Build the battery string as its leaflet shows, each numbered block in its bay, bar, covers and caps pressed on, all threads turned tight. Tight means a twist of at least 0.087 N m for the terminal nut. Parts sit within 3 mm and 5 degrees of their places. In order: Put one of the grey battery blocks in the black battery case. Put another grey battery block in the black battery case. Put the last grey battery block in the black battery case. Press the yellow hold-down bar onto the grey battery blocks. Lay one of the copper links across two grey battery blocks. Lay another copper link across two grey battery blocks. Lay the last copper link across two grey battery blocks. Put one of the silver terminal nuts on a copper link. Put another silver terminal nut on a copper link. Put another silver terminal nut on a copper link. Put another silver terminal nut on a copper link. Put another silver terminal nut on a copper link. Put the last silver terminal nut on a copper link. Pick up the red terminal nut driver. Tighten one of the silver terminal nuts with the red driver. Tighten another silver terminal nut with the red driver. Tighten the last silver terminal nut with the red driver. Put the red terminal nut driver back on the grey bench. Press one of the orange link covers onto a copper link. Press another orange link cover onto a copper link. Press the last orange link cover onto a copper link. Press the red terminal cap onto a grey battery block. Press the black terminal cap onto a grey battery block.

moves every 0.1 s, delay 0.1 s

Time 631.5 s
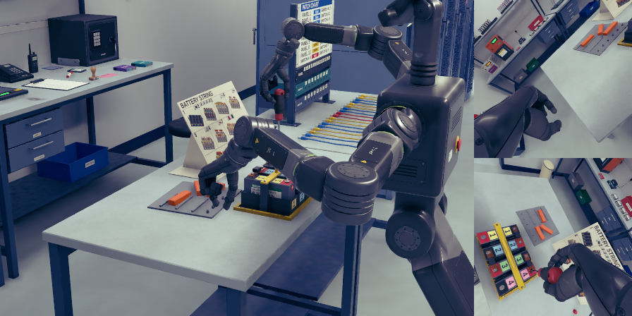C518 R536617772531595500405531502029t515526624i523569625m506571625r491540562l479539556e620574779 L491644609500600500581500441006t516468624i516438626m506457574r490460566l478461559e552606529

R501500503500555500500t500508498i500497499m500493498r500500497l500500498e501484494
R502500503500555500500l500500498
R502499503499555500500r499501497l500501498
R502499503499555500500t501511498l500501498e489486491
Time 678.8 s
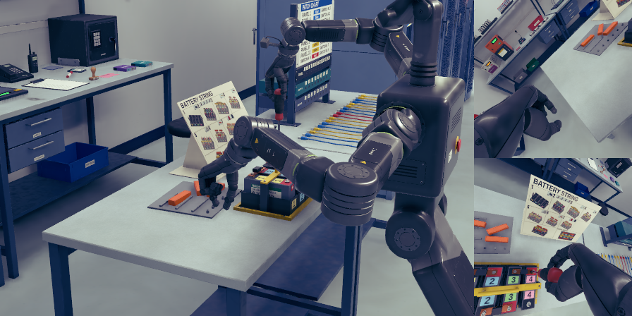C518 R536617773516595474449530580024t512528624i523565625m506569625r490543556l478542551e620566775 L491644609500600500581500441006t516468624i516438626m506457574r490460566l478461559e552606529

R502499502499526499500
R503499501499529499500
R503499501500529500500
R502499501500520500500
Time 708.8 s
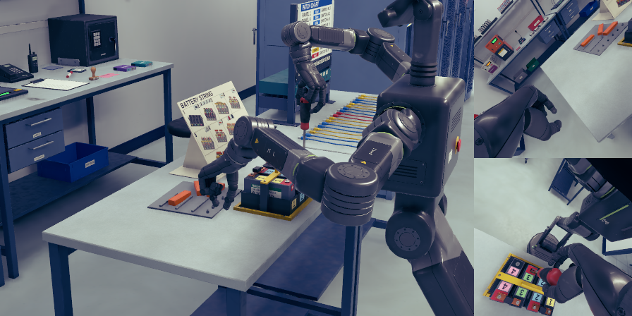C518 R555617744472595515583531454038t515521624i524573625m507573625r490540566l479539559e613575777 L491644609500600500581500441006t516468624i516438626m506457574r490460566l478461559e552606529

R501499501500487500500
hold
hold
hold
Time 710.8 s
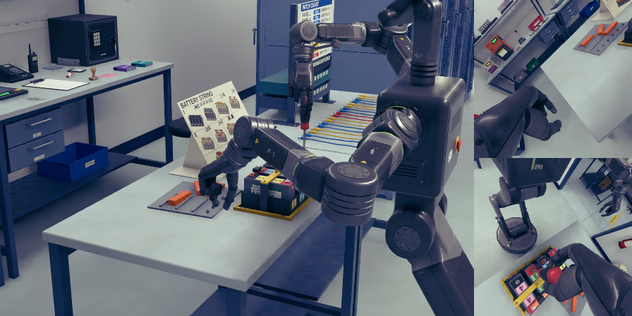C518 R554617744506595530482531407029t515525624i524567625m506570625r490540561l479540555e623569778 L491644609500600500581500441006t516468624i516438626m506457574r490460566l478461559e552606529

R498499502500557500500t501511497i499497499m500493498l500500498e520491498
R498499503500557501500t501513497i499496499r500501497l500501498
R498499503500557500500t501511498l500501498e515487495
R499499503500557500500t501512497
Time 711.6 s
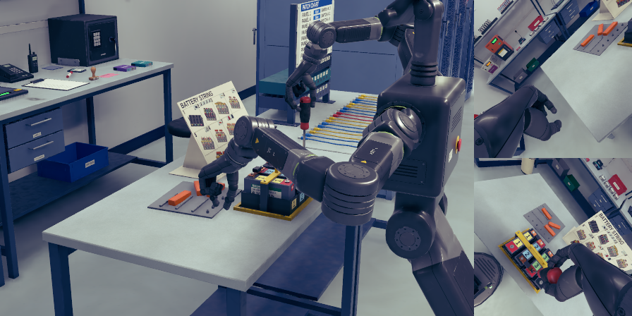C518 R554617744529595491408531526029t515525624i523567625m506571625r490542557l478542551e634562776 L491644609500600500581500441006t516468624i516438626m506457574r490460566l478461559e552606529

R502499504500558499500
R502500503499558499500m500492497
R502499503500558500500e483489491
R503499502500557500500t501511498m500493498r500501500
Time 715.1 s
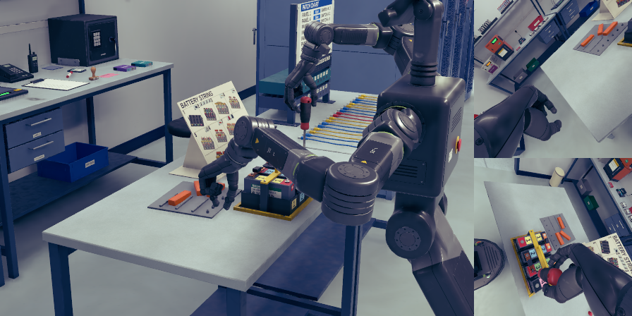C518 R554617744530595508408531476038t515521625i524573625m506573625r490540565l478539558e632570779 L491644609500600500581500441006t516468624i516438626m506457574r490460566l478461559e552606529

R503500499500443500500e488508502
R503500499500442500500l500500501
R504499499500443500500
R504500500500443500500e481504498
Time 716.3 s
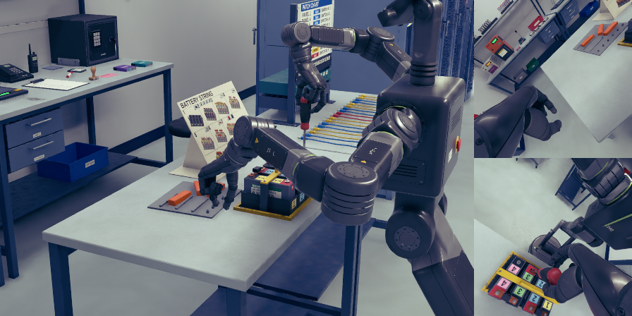C518 R555617745471595512587531463038t515521625i524573625m506573625r490540566l479539560e613575777 L491644609500600500581500441006t516468624i516438626m506457574r490460566l478461559e552606529

R501499501
R501500501500498500500
hold
hold
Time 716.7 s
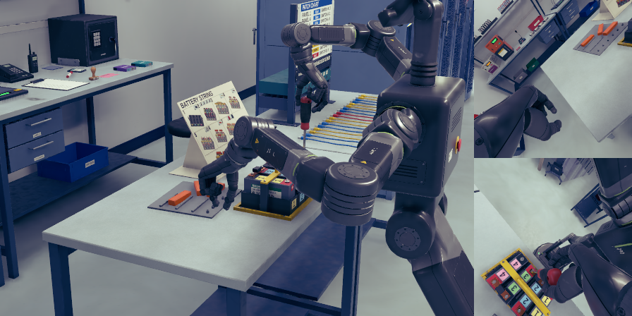C518 R555617744470595506593531482038t515521625i524573625m506573625r490540566l479539560e613570775 L491644609500600500581500441006t516468624i516438626m506457574r490460566l478461559e552606529

R500500500500506500500t500503500i500498500m500497500
R500499499500515500500t500509500i500492500m500492500
R500499498500532500500t500506500i500494500m500494500
R500499498500547500500t501506499i499498500m500499500r500500499l500500499e510498502
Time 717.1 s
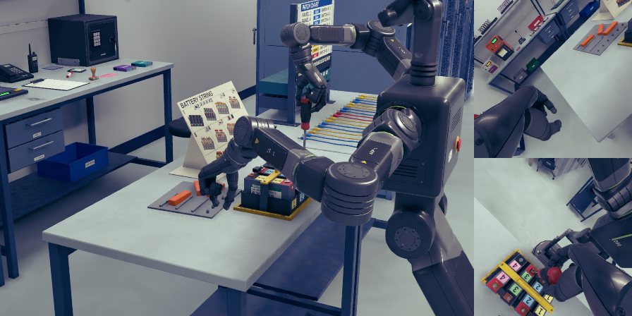C518 R555617744471595511590531468031t515524625i524570626m506569626r490540566l479539560e613570776 L491644609500600500581500441006t516468624i516438626m506457574r490460566l478461559e552606529

R499500498499555501500t501511497i499498499m500497498r500500497l501500497
R499499499499557501500t502515495i499495498m500495497e517498504
R499499499500557500500t502513496r500500497l501501497
R498499499500557500500t502514496i499491498m500491497r500500497l501500497e519495502
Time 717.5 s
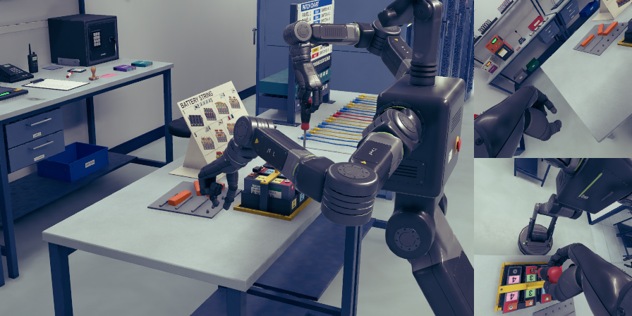C518 R555617744487595528540531414030t515526624i524571625m506571625r490540563l479539557e618570777 L491644609500600500581500441006t516468624i516438626m506457574r490460566l478461559e552606529

R497499499500557500500t501513497l500500498
R497499500500556501500r500500497l500500498e521494501
R497499501500557501500t501514497i499492499l500500498
R498499502500557501500i499493499r500501497l500501498e520490498
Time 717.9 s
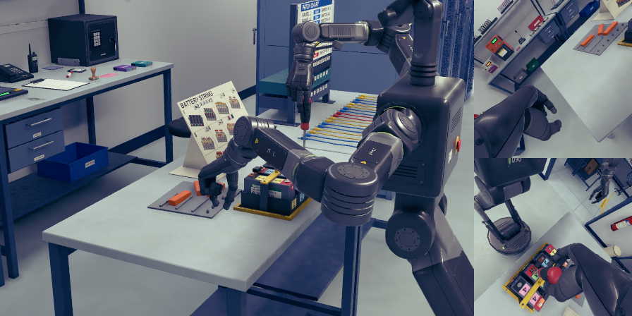C518 R554617743512595529463531412029t515525624i524569625m507570625r490540560l479540554e626568777 L491644609500600500581500441006t516468624i516438626m506457574r490460566l478461559e552606529

R498499503500557500500
R498499503500557500500e515486494
R498499503500557500500r500501498l500501499
R499499504500558500500e505495498
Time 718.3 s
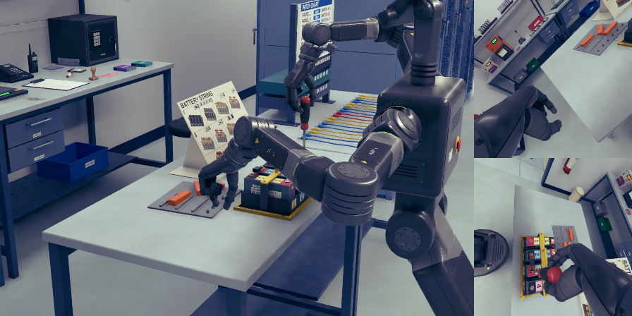C518 R554617744529595510411531468029t515525624i525569625m507570625r490541558l479540552e633563776 L491644609500600500581500441006t516468624i516438626m506457574r490460566l478461559e552606529

R500499504500557500500e499499500
R500500504500557500500r499501499l500501499e494498499
R501499504500557500500e491491494
R502499504500557499500e488487492
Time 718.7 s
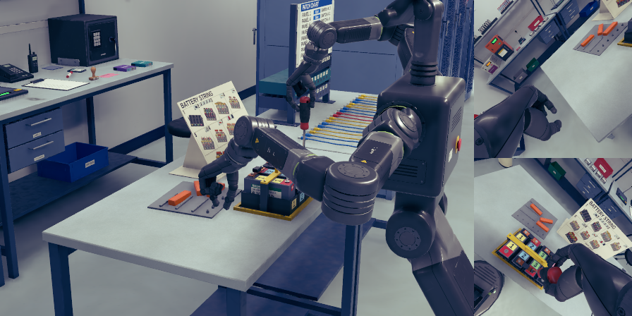C518 R554617744527595486415530544029t515525624i525569625m507570625r490542556l478542551e634562775 L491644609500600500581500441006t516468624i516438626m506457574r490460566l478461559e552606529

R503499503500558499500e485489492
R502500502500557500500
R502500502499557500500
R504499502499557500500e483482486
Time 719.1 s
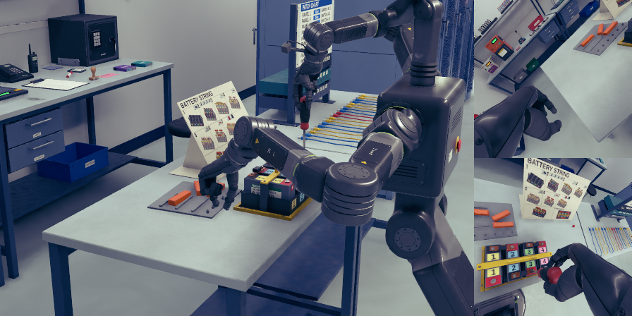C518 R554617745507595470476530592029t515526624i525569625m507570625r489542556l478542551e628557772 L491644609500600500581500441006t516468624i516438626m506457574r490460566l478461559e552606529

R504499501499557499500e483482485
R504500500500557499500e484485485
R503500499500557500500e486489487
R503499499500553500500
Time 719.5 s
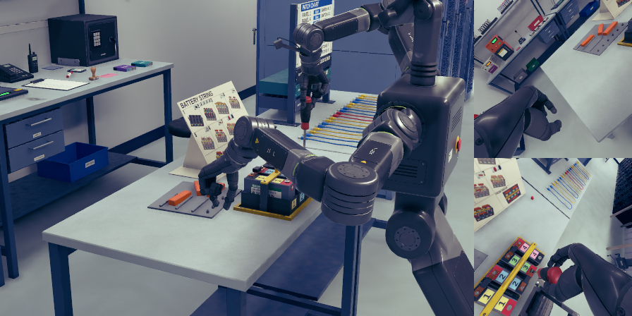C518 R555617745483595475552530580029t515525624i525569625m507570625r489542556l478542551e621550766 L491644609500600500581500441006t516468624i516438626m506457574r490460566l478461559e552606529

R502499500499534500500t503515497i498493498r500501500
R501500501499513500500
hold
hold
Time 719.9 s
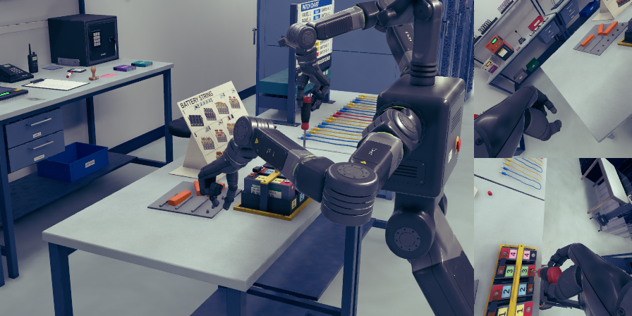C518 R555617745474595483580531552029t515525625i524570625m507569625r490543556l478542551e618548763 L491644609500600500581500441006t516468624i516438626m506457574r490460566l478461559e552606529

hold
hold
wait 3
R500499502500495500500t501512497i499494499m500494498
R500499502500486500500t500504499i500498499m500498499
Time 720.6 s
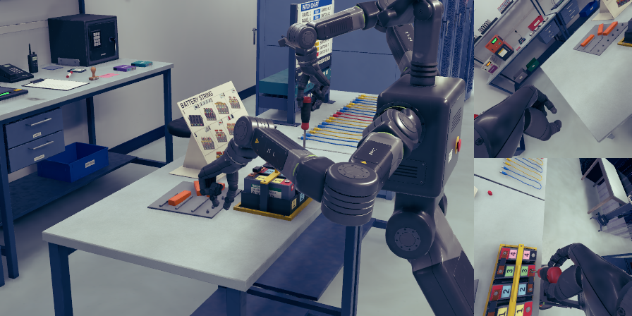C518 R555617745475595483579531553029t516526625i524570625m506569625r490543556l478542551e618548764 L491644609500600500581500441006t516468624i516438626m506457574r490460566l478461559e552606529

R499500502500469501500t500499500i500501500m500501500e507504506
R498500502500453501500t500499500i500501500
R497499502500445500500t500498500i500502500m500502500
R497500502500442500500t500498500i500502500m500503500e515513513
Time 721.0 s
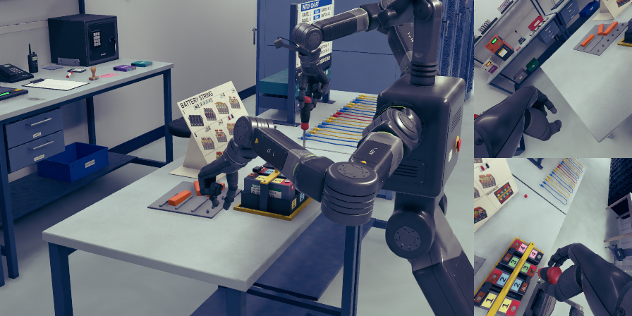C518 R554617745486595472542531585032t516524625i524571625m506571625r490543556l478542551e621550766 L491644609500600500581500441006t516468624i516438626m506457574r490460566l478461559e552606529

R497500501500443500500t500497500i500503500m500503500
R497499499500442500500i500501500
R498499499500443500500t500498500m500501500r500498502l501498502e516519513
R498500498500444501500m500499500r500498504l500499503
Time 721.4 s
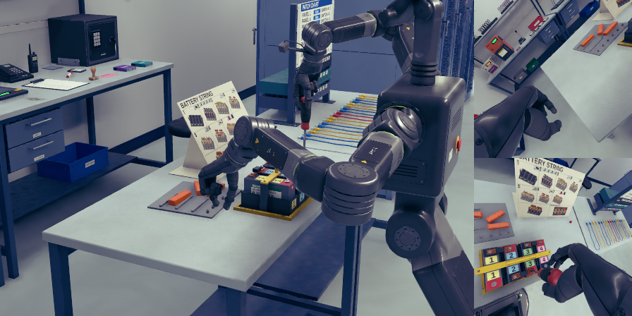C518 R554617745512595471466531589038t516521625i524574625m506574625r490543556l478542551e627557772 L491644609500600500581500441006t516468624i516438626m506457574r490460566l478461559e552606529

R498499497500443501500t499499500r500498507l501498506e514519512
R499500497500443500500m500499500
R500500498500443500500r500500502l500500503
R501500498500442500500m500501500r500500502l500500502e504515507
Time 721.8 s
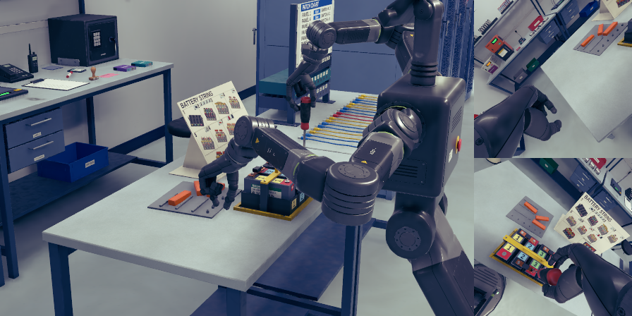C518 R554617744529595489412531535038t515520625i524574625m506573625r490541563l479540557e632565777 L491644609500600500581500441006t516468624i516438626m506457574r490460566l478461559e552606529

R501499498500442501500r500500502
R502500497500444501500l501499502
R503500498500443500500r500500502
R503500498500443500500e488508502
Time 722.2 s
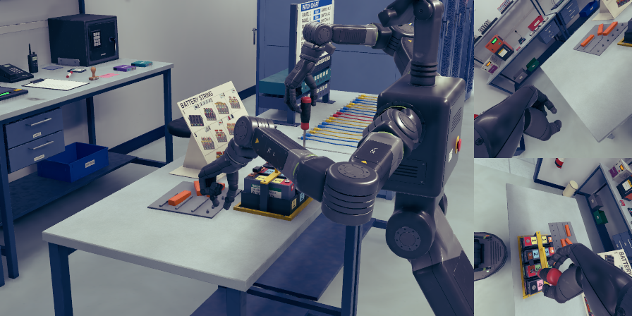C518 R554617744528595514414531458039t515520625i524574625m506574625r490541565l479539559e632571779 L491644609500600500581500441006t516468624i516438626m506457574r490460566l478461559e552606529

R503500499500442500500
R503499500500443500500e483504499
R504499500500443500500
R504499501500443500500e480502497
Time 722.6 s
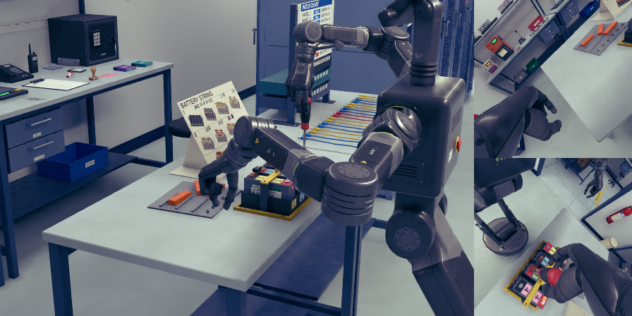C518 R555617744509595530474531409039t515520625i524574625m506574625r490541566l479539559e625574780 L491644609500600500581500441006t516468624i516438626m506457574r490460566l478461559e552606529

R504500501500443500500e480502497
R504500502500443500500e480502496
R503500503500443500500e482502496
R502500504500443500500
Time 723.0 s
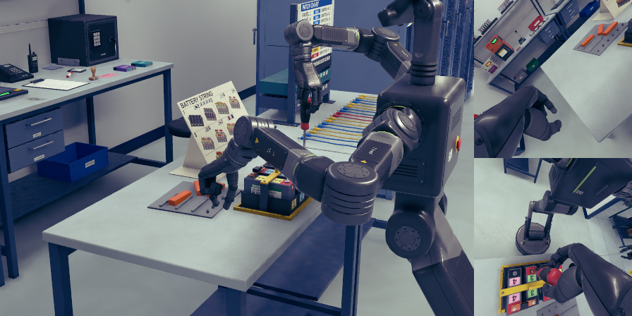C518 R555617744484595526550531419039t515520625i524574625m506574625r490541566l479539559e617575779 L491644609500600500581500441006t516468624i516438626m506457574r490460566l478461559e552606529

R502499504501444500500e488496495
R502500504501446500500e495483492
R501499503500466500500e499483493
hold
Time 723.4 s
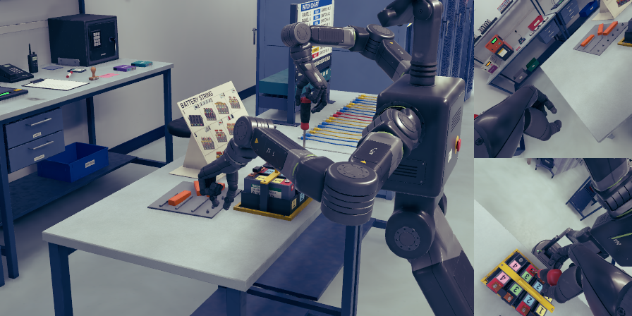C518 R555617745470595507592531477039t515520625i524574625m506574625r490541566l479539559e613573777 L491644609500600500581500441006t516468624i516438626m506457574r490460566l478461559e552606529

hold
hold
hold
R501500500500500500500
R501500500500503500500t500506500i499495500m500495500
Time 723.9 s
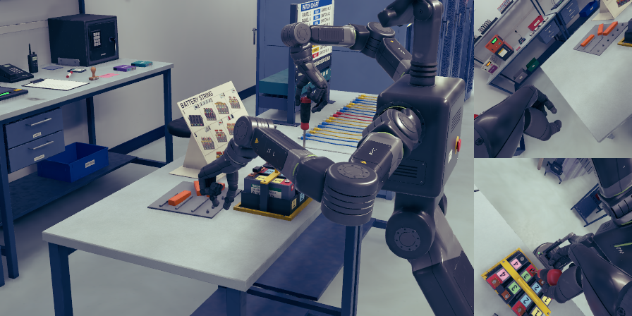C518 R555617745470595506593531481039t515520625i524574625m506574625r490541566l479539559e613571776 L491644609500600500581500441006t516468624i516438626m506457574r490460566l478461559e552606529

R501499500500508500500t500512500i499489500m500489500
R500499500500522500500t500509500i500491500m500491500
R500499498500540500500t500504499i500501500m500499499e507497501
R499500498500553500500t501511497i499501499m500498498r500500497l500500498
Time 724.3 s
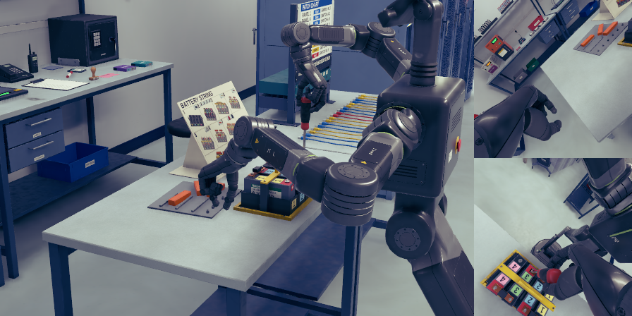C518 R555617744472595513587531461029t515523626i524566626m507569626r490541566l479539559e613571776 L491644609500600500581500441006t516468624i516438626m506457574r490460566l478461559e552606529

R499500498500556500500t502516495i499499498m499495497l501500497e515496503
R499500498499556501500t501513496i499496498r500500497
R498499499500557501500t501513496i500492498m500490497r500500497l501501497e519496503
R497499499500558500500m500489497
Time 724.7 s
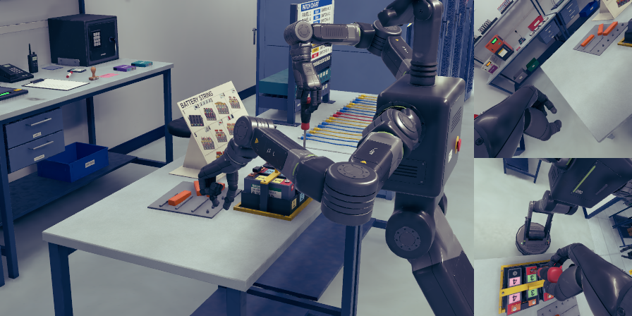C518 R555617744490595529531531410028t515527624i523569624m506571625r490541563l479539557e618570777 L491644609500600500581500441006t516468624i516438626m506457574r490460566l478461559e552606529

R497499500500557500500i499493499r500500497l500500498e521495502
R497499501500557501500r500501497l500500498
R498499502500556501500e522493500
R498499502500556500500t500514497m500491497r500501497l500501498
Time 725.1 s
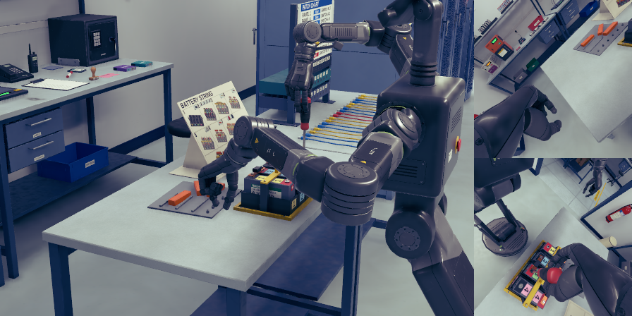C518 R554617743515595527454531417028t515526624i523567625m506570625r490541559l479540554e627568778 L491644609500600500581500441006t516468624i516438626m506457574r490460566l478461559e552606529

R498499502500557500500e516487495
R498499503500558500500
R499499503500558500500i500495499r500501499l500501499
R500499504500557500500e503494497
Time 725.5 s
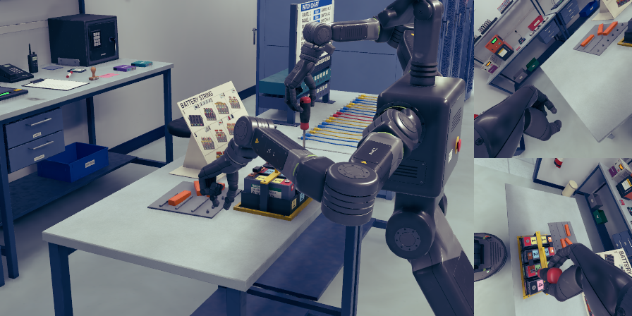C518 R554617744530595507408531477028t515526624i523567625m506570625r490542557l478541552e633564776 L491644609500600500581500441006t516468624i516438626m506457574r490460566l478461559e552606529

R500499504500557500500e497496498
R500500504500558500500e493491495
R501499504500558499500e488490494
R502499503500558499500
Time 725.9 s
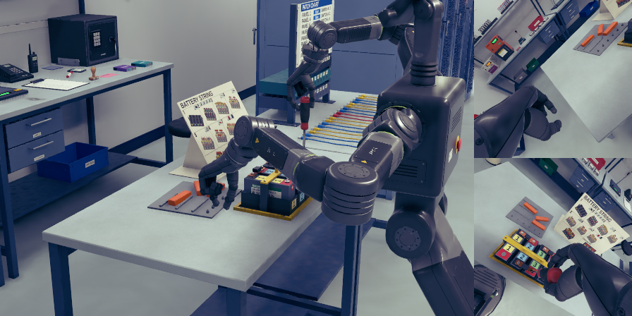C518 R554617744525595483421530553028t514526624i524567625m506570625r490542556l478541551e634561775 L491644609500600500581500441006t516468624i516438626m506457574r490460566l478461559e552606529

R503500503500557500500
R503500503500558500500e482490491
R503499502499557499500
R503500501499557499500
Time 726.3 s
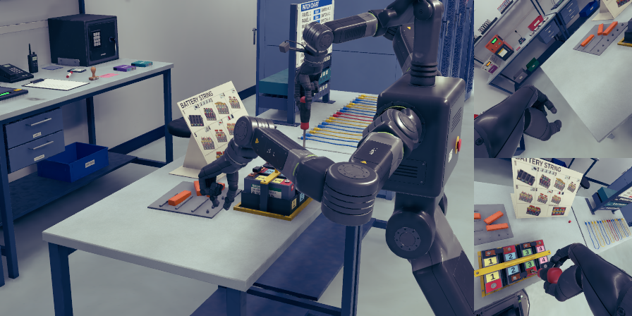C518 R554617745504595470486530594028t514526624i524567625m506570625r490542556l478541551e628556772 L491644609500600500581500441006t516468624i516438626m506457574r490460566l478461559e552606529

R504500501499557500500
R504500500499557500500e486487487
R504499499499558500500t502515496r499501499e487487487
R503499499500545500500e490491491
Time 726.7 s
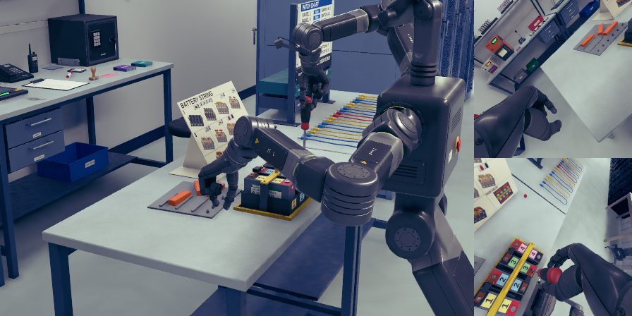C518 R555617745480595476560531574028t514526624i524567625m506570625r490542556l478541551e621552767 L491644609500600500581500441006t516468624i516438626m506457574r490460566l478461559e552606529

R501500500500523500500
hold
hold
hold
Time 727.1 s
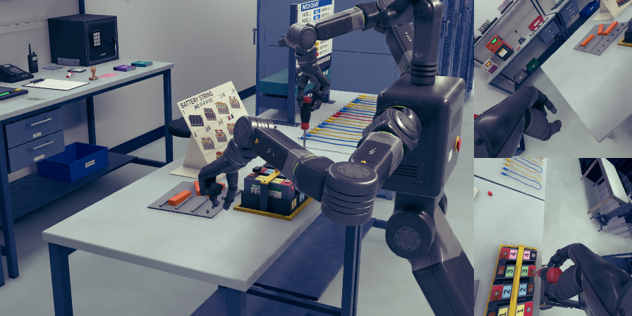C518 R555617745474595483579531553028t515526624i524567625m506570625r489543556l478541551e618549765 L491644609500600500581500441006t516468624i516438626m506457574r490460566l478461559e552606529

R500499501499494500500t501507499i499498500m500495499
R500499502499486500500t500499500i500499500m500499500
R499500503500469501500i500501500m500501500
R498500502500453501500t500499500i500502500m500502500e511508509
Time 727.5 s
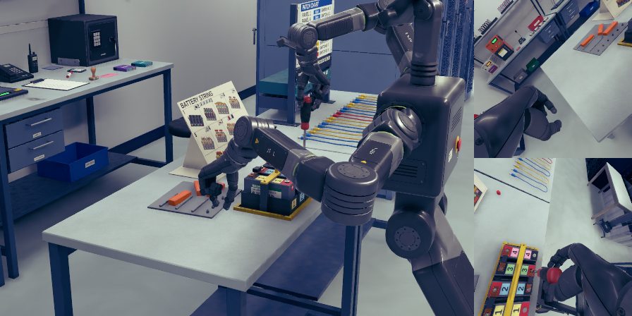C518 R555617745477595479571531563030t515524625i524568625m506570625r489543556l478541551e618550765 L491644609500600500581500441006t516468624i516438626m506457574r490460566l478461559e552606529

R497499502500445500500t500499500i500503500m500503500
R497499501500443500500t500498500i500503500m500504500
R497500501500443500500t500497500i500503500m500502500r500498502l500499502e516515513
R497500500500443501500m500500499r500498504
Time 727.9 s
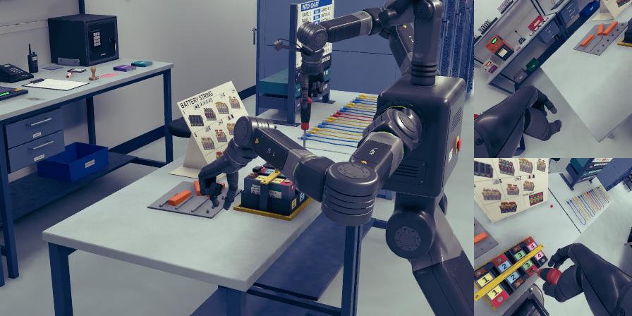C518 R554617745499595469504531595035t515523625i524571625m506574625r489543556l478541551e623555770 L491644609500600500581500441006t516468624i516438626m506457574r490460566l478461559e552606529

R497499499500443501500t500498500m500499500r501497505l501498505
R498499498500442500500i500501500r500499506l501499503e515518512
R499500498501443500500
R499500497500443501500r500501503l500500502
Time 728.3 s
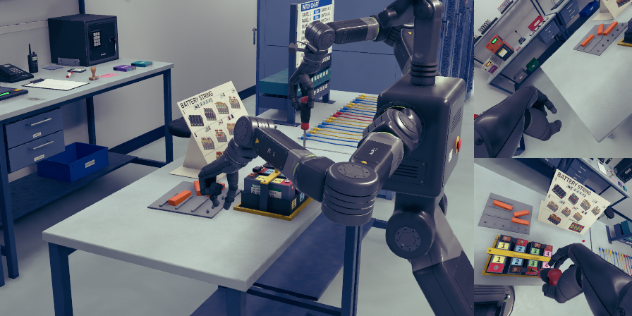C518 R554617745522595478433531567038t515520625i524573625m506573625r490540562l478539556e630562775 L491644609500600500581500441006t516468624i516438626m506457574r490460566l478461559e552606529

R500500497500443500500r500500502e507517509
R501499497500443500500r500500502
R501499497500443501500l501500502
R502500497500443501500r500500501e496512504
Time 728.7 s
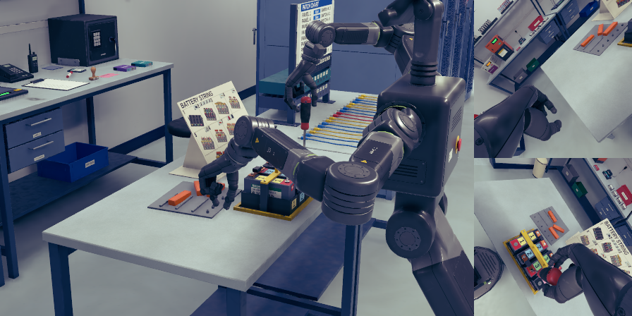C518 R554617744531595502405531496038t515520625i524573625m506573625r490540565l478539557e632569779 L491644609500600500581500441006t516468624i516438626m506457574r490460566l478461559e552606529

R502500498500443500500
R503500498500443500500l500500501
R503500499500443500500e485505500
R504500500500443500500
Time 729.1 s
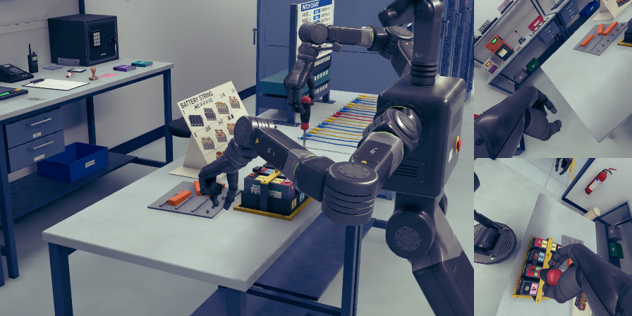C518 R554617743520595524439531427038t515520625i524573625m506573625r490540566l479539559e629574780 L491644609500600500581500441006t516468624i516438626m506457574r490460566l478461559e552606529

R504499500500442500500
R504500501500443500500e480505498
R504500502500443500500e480501496
R503499503500444500500e481501496
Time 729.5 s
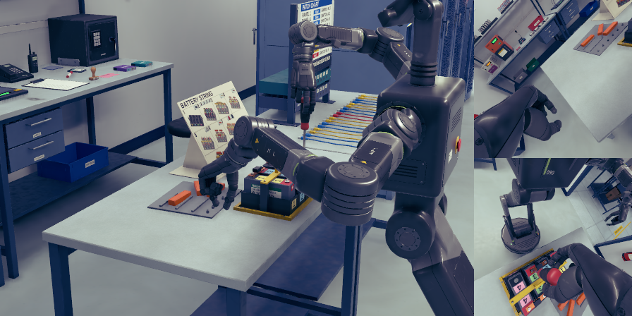C518 R555617744496595531512531406038t515520625i524573625m506573625r490540566l479539559e621576780 L491644609500600500581500441006t516468624i516438626m506457574r490460566l478461559e552606529

R503499503500443500500
R502500503501443500500e482501495
R502500504501443500500e489490493
R501499504501446500500e496478491
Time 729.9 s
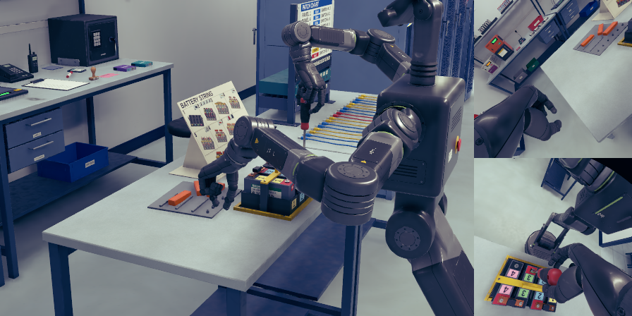C518 R555617744474595518578531446038t515520625i524573625m506573625r490540566l479539559e614577778 L491644609500600500581500441006t516468624i516438626m506457574r490460566l478461559e552606529

R502499503500466499500e500481493
hold
R501500501500498500500
hold
